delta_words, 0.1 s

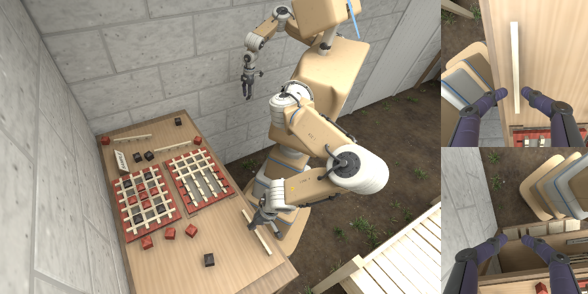R 157 737 1100, 0 100 0, 28 0 -96, 20, tips 0 -19 146, 0 18 147. L 158 833 375, -6 99 13, -89 0 -46, 20, tips 0 19 147, 0 -18 147. Base. Camera 1718, 1 73 69, 100 -1 0

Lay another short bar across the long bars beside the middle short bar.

R right 0 open 1t500500500i500500500 L left 1 down 6 tipaway 0 close 1t500500499i500500500 B500500500
